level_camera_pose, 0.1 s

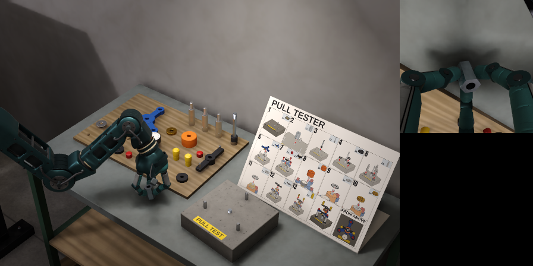R -161 1232 1331, -10 99 4, -92 -10 38, 21, tips 0 -17 150, 18 10 151, -16 9 151. Base. Camera 1271, -1 61 79, 100 1 0
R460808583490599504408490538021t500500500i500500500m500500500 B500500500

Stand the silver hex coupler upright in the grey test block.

R460809582482598509409480537006t500501500i495496498m506495497
